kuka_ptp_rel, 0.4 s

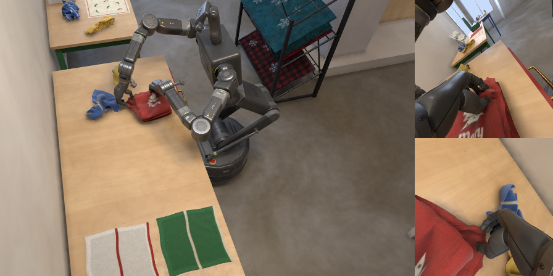R joints 116 4 -116 68 104 -63 47, 573 28 827, -37 -9 -92, 89 23 -38, 31, tips 15 24 124, 21 69 125, 4 71 125, -13 70 122, -28 72 109. L joints 83 49 -73 125 88 -52 -8, 393 40 851, 3 -17 -98, -17 97 -18, 2, tips 17 -41 123, 27 -58 126, 3 -59 126, -13 -52 122, -28 -53 110. Torso joints 173. Base. Camera 690 1542 2383, -24 -57 -78, -95 31 6

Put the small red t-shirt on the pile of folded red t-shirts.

R: PTP_REL {A1 -0.15, A2 0.06, A3 0.45, A4 -0.26, A5 0.95, A6 -1.45, A7 -0.62}
R: GRIP(20.6)
R: SET_thumb({thumb_x 0.2, thumb_y 5.5, thumb_z 0.0})
R: SET_index({index_x -0.4, index_y -6.9, index_z 0.3})
R: SET_middle({middle_x 0.0, middle_y -6.3, middle_z 0.2})
R: SET_ring({ring_x 0.0, ring_y -5.2, ring_z 0.0})
R: SET_little({little_x -0.1, little_y -5.2, little_z 0.0})
L: PTP_REL {A1 0.03, A2 -0.01, A3 0.00, A4 0.06, A5 -0.06, A6 -0.01, A7 0.09}
L: GRIP(0.0)
